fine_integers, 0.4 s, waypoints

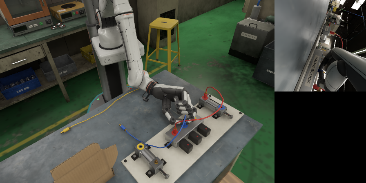R 814 95 883, 94 -15 -29, 19 98 11, 0, tips 18 53 154, 26 79 158, 9 64 89, -15 62 79, -31 59 72. Base. Camera 1202 -216 1476, -72 23 -65, 36 93 -6
81418,9465,88327,2552,18504,-332,0,1828,5320,15353,2572,7911,15798,948,6359,8881,-1465,6150,7933,-3141,5897,7201,0,0,0

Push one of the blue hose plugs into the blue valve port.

81287,9451,88109,2201,18686,-814,3,2651,6914,14562,2975,6004,14598,945,6362,8872,-1455,6149,7927,-3078,5892,7203,-4,-17,-1
